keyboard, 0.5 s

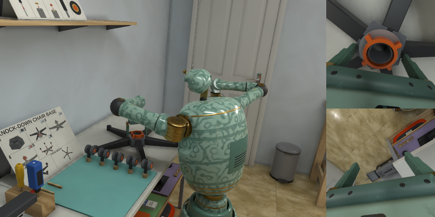R 400 631 1814, 0 100 1, -69 1 -72, 110. L -118 721 1578, 1 100 -1, -92 0 -38, 110. Base. Camera 791, 2 32 95, 100 -7 0

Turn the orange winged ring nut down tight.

L> r1 x51
